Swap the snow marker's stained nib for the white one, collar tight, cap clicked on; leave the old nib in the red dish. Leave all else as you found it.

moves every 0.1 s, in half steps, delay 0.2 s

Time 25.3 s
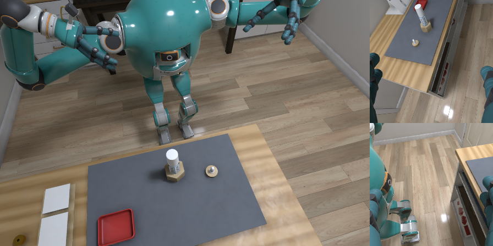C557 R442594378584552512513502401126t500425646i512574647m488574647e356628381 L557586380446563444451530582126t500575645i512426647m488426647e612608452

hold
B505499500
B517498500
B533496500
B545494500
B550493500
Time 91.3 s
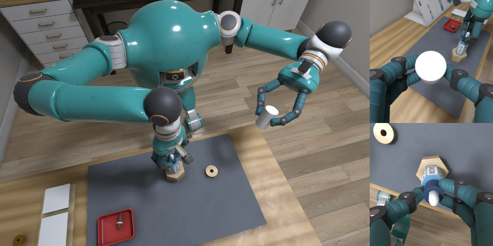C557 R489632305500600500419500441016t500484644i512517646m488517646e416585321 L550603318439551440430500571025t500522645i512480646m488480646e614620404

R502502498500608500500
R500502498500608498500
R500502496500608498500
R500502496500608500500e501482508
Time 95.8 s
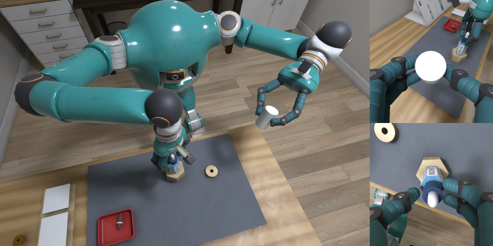C557 R489633304500600500436500423029t500477645i512522646m488523646e416586321 L550603318439551440430500571025t500522645i512480646m488479646e614620404

R498502500500392502500
R498500500500392500500
R498500500500392500500
R498500498500392500500e500506498
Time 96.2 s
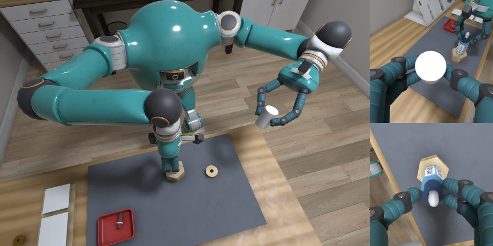C557 R488633305500600500513500401029t500477646i512522646m488523646e416588320 L550603318439551440430500571025t500522645i512480646m488479646e614620404

R498500498500392500500
R498500498500400500500
R500502500500436500500
R500500500
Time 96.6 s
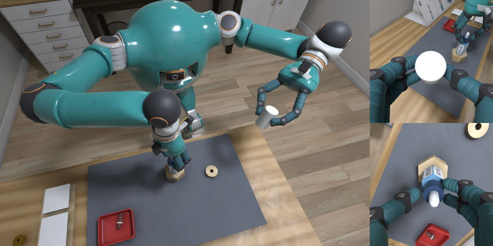C557 R488633304500600500582500442029t500477646i512522646m488523646e416591319 L550603318439551440430500571025t500522645i512480646m488479646e614620404

hold
hold
R500500500500504500500t500505500i500496500m500496500
R500500500500506500500
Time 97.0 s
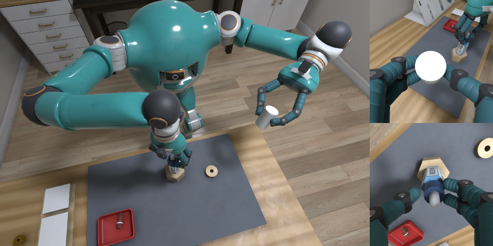C557 R488633304500600500595500467029t500477646i512522646m488523646e416592319 L550603318439551440430500571025t500522645i512480646m488479646e614620404

R500500500500510500500t500506500i500496500m500496500
R500500500500518500500t500503500i500496500m500496500
R502500500500554500500t500503499i500498500m500499500
R502500502500590500500t500509496i500494498m500494498e500486504
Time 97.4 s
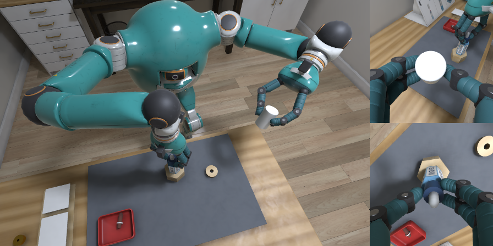C557 R488633304500600500593500463021t500481646i512519646m488520646e416592319 L550603318439551440430500571025t500522645i512480646m488479646e614620404

R502500502500604500500t500514494i500490496m500491496
R502500502500608500500t500511495i500491497m500492497
R502500500500608500500t500511496i500491497m500491498
R502498500500608500500m500492498e499484506
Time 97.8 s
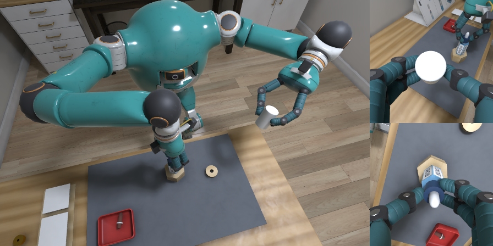C557 R488633305500600500558500418017t500484645i512518646m488518646e416590320 L550603318439551440430500571025t500522645i512480646m488479646e614620404

R502500500500608500500i500490497
R502500498500610500500i500491497
R502500498500608500500e502486504
R500500498500608498500
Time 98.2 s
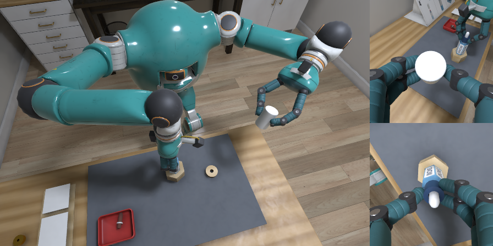C557 R489633305500600500479500402017t500484645i512518646m488517646e417587320 L550604318439551440430500571025t500522645i512480646m488479646e614620404

R500500498500608498500t500510497i500492498m500493498
R500500496500608500500i500493498m500494498e501484506
R500500496500608500500
R500500498500608500500t500509496
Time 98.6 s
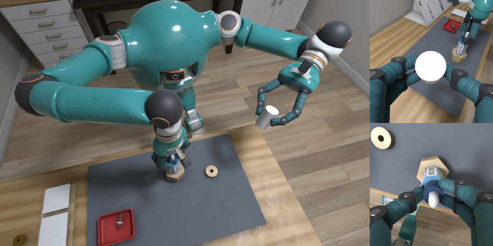C557 R489633304500600500414501449017t500483645i512517646m488517646e416585321 L550603318439551440430500571025t500522645i512480646m488479646e614620404

R498500496500610500500t500508497i500494498m500495498
R498500496500610500500e497484508
R498500498500608500500i500495498
R496500498500608500500
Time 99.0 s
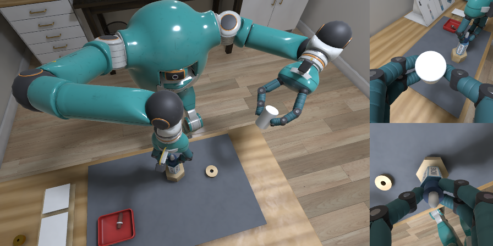C557 R489633304500600500404500529017t500483645i512517646m488517646e417582322 L550603318439551440430500571025t500522645i512480646m488479646e614620404

R496500498500608498500i500494498e497484508
R496500498500608498500
R496500500500608500500
R496500500500608500500t500509497i500493498
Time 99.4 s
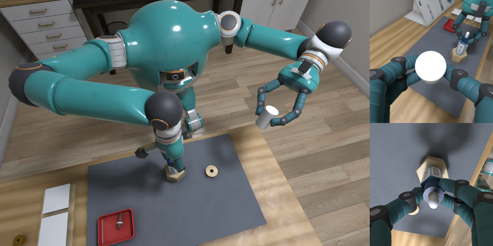C557 R489633303500600500456500590017t500483645i512518646m488518646e417579324 L550603318439551440430500571025t500522645i512480646m488479646e614620404

R498500500500608500500e501480510
R498500500500608500500
R498500502500610498500t500508497m500494498
R498500502500608498500
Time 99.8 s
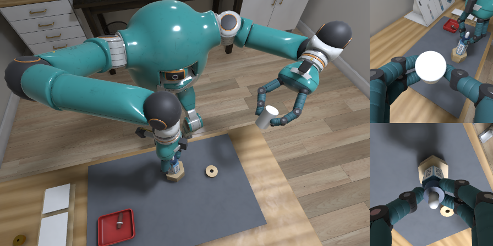C557 R488633303500600500536500593017t500484645i512518646m488518646e417575326 L550603318439551440430500571025t500522645i512480646m488479646e614620404

R498500502502608500500e503480510
R498500502502600500500
R500498502500562500500
hold
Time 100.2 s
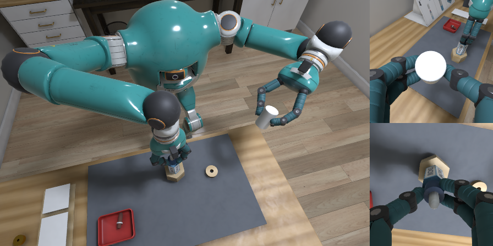C557 R488633304500600500589500546017t500484645i512518646m488518646e417572327 L550603318439551440430500571025t500522645i512480646m488479646e614620404

R500500500
R500500500500500500500
hold
Rt500505498i500495498m500496499
R500500500500498500500t500502500i500498500m500499500
R500500500500494500500t500499500i500501500m500501500
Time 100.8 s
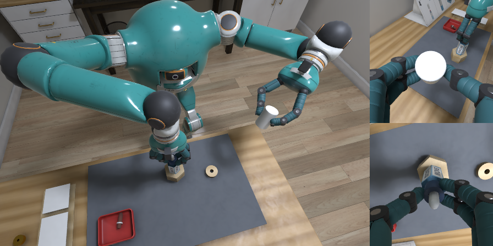C557 R488633304500600500600500509017t500484645i512518646m488518646e417570328 L550603318439551440430500571025t500522645i512480646m488479646e614620404

R498500500500490500500t500498500i500502500m500502500
R498500500500480500500t500497500i500503500m500503500
R500500498500446500500t500496500i500504500m500504500
R502500498500412500500
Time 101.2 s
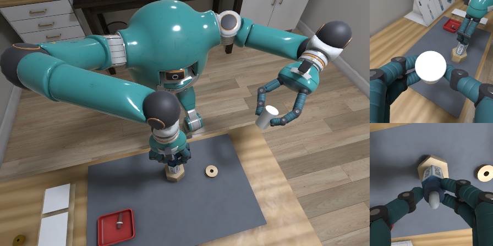C557 R488633304500600500599500515021t500482646i512520647m488520646e417571328 L550603318439551440430500571025t500522645i512480646m488479646e614620404

R502500498500396500500m500500499
R502500498498392500500t500498500i500499500m500499500e499512494
R500500498498392500500i500499500
R502500498500392502500m500500501
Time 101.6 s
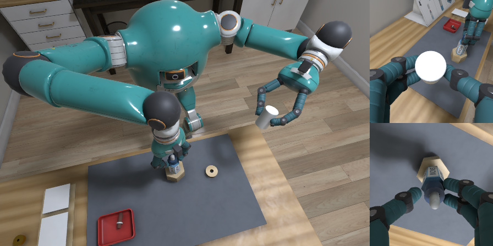C557 R488633303500600500568500573027t500478646i512523647m488522646e416574326 L550603318439551440430500571025t500522645i512480646m488479646e614620404

R502500498500392502500
R504500500500392500500e501512494
R504500502500392500500
R502502502500392500500
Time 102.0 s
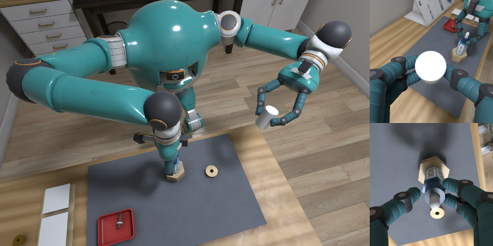C557 R488633303500600500493500600028t500477646i512522647m488522647e417577324 L550603318439551440430500571025t500522645i512480646m488479646e614620404

R502500500500392500500
R502500500498392500500e500510496
R502500502498392500500
R500500504500392502500
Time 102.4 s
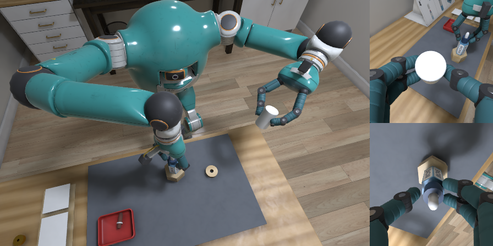C557 R489633303500600500428500570028t500477646i512522647m488522647e417581323 L550603318439551440430500571025t500522645i512480646m488479646e614620404

R500500504500392502500
R500500502500392500500e500508496
R500500502500392500500
R500500504500392500500
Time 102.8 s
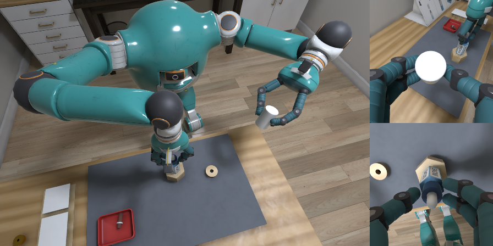C557 R489633304500600500401500484028t500477646i512522647m488522647e417584322 L550603318439551440430500571025t500522645i512480646m488479646e614620404

R500502502500392500500
R498502502500394500500e500510496
R498500502500392502500
R498498502500392500500
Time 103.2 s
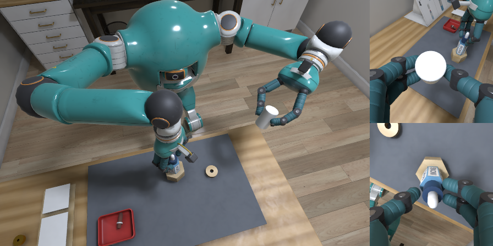C557 R489633304500600500444500417028t500477646i512522647m488522647e417586321 L550603318439551440430500571025t500522645i512480646m488479646e614620404

R498500500500392500500
R496500498500392500500e498508498
R498502500500392500500
R498500500498392500500
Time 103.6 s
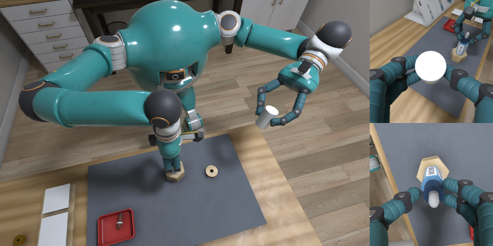C557 R488633305500600500523500403028t500477646i512522647m488522647e416589320 L550603318439551440430500571025t500522645i512480646m488479646e614620404

R498500498498392500500
R498500498500400502500e502506498
R500502498500438502500
R502500500500478500500
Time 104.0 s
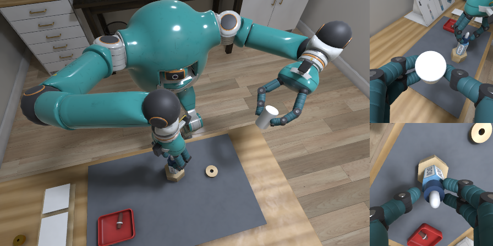C557 R488633304500600500582499442028t500477646i512522647m488522647e416592319 L550603318439551440430500571025t500522645i512480646m488479646e614620404

R500500500
hold
Rt500505500i500495500m500495500
R500500500500504500500t500506500m500494500
R500500500500506500500i500495500m500494500
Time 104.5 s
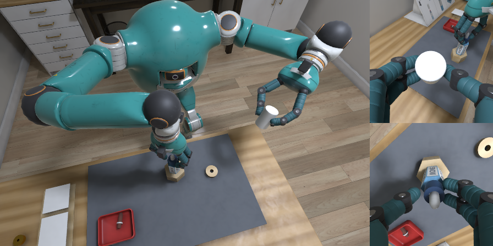C557 R488633304500600500594500467028t500477646i512522647m488522647e416592319 L550603318439551440430500571025t500522645i512480646m488479646e614620404

R500500500500510500500t500503499i500498499m500498499
R500500500500520500500t500506497i500495498m500495498
R500500502500554500500t500509496i500493497m500493497
R500500502500588500500t500508497i500494498
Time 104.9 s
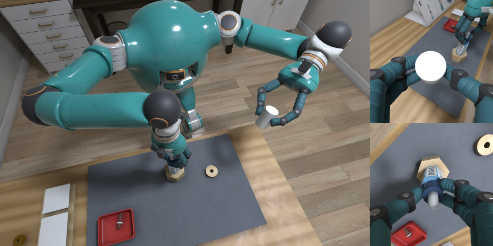C557 R488633304500600500592500461019t500482646i512518647m488518647e416592319 L550603318439551440430500571025t500522645i512480646m488479646e614620404

R502498502500604500500t500509497i500493498m500492498e500488504
R502498502500608498500t500510496i500492497m500492497
R502498500500608498500e497484506
R502498500500608500500t500510496i500491497m500491497
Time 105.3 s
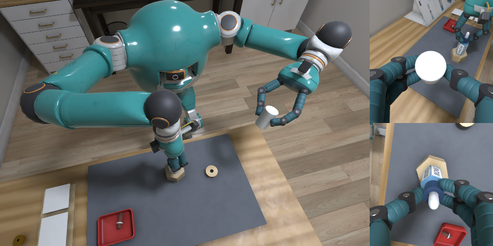C557 R488633304500600500549500413017t500483645i512518646m488517646e416590319 L550603318439551440430500571025t500522645i512480646m488479646e614620404

R502498500500608500500
R502498500500608498500
R502498498500608498500e499482506
R502500498500608500500
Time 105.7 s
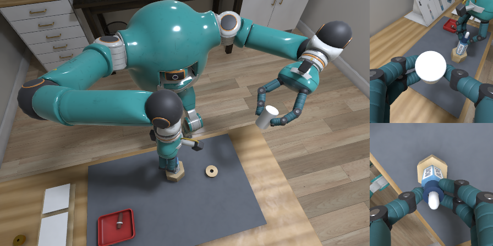C557 R489633305500600500469500405017t500483645i512517646m488517646e417588320 L550603318439551440430500571025t500522645i512480646m488479646e614620404

R502500498500610500500
R500500498500610500500
R500500496500608500500e501484506
R500498496500608498500
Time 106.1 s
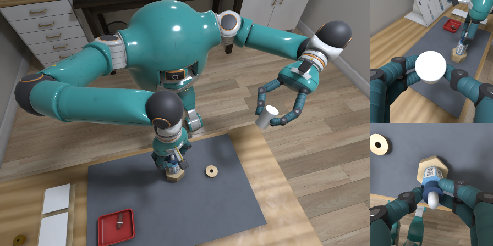C557 R489634304500600500409500459016t500483645i512517646m488516646e417585321 L550603318439551440430500571025t500522645i512480646m488479646e614620404

R500500496500608498500
R498500496500608500500
R498500496500608500500e499482508
R498500498500608500500
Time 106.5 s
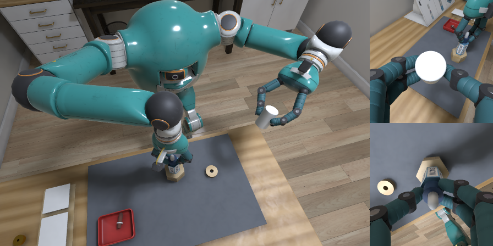C557 R489634304500600500408500539016t500483645i512517646m488516646e417582322 L550603318439551440430500571025t500522645i512480646m488479646e614620404

R496498498500608500500
R496498498500608500500
R496500498500608500500e499484508
R496500500500608500500
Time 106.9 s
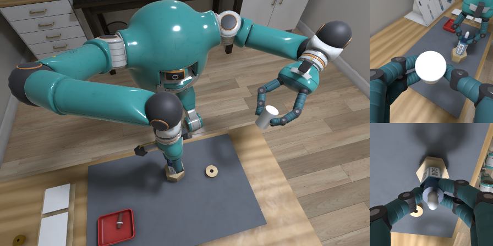C557 R489634303500600500466500594017t500483645i512517646m488516646e417579324 L550603318439551440430500571025t500522645i512480646m488479646e614620404

R496500500500608500500
R496498500500608500500i500493498m500493498e499482510
R496498502500610500500
R498500502500608498500
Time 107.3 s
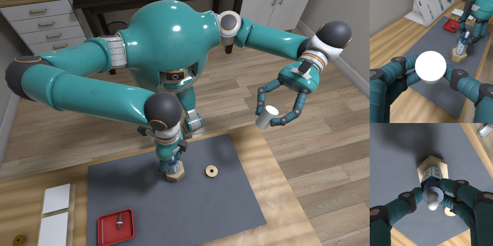C557 R488634303500600500546500589016t500483645i512517646m488516646e417576325 L550603318439551440430500571025t500522645i512480646m488479646e614620404

R498500502500608498500e501480510
R498500502500600500500
R500498502500562500500t500509497
R500498500500522500500
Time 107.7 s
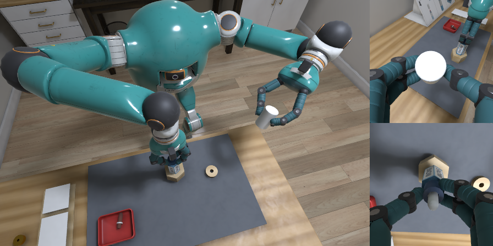C557 R488634304500600500596500527017t500483645i512517646m488517646e417572327 L550603318439551440430500571025t500522645i512480646m488479646e614620404

hold
hold
R500500500500496500500t500506497i500494498m500495498
R500500500500494500500t500502499i500498499m500498499
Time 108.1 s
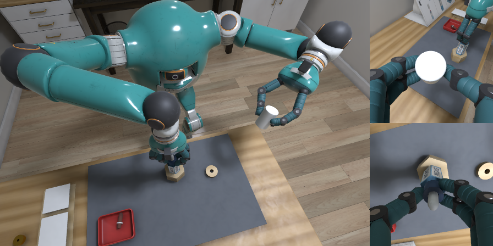C557 R488634304500600500600500509017t500483645i512517646m488517646e417571328 L550603318439551440430500571025t500522645i512480646m488479646e614620404

R500500500500490500500t500499500i500501500m500501500
R500500500500480500500t500498500i500502500m500502500
R500500498500446500500t500497500i500504500m500503500
R500500498500412502500t500497500i500504500m500504500
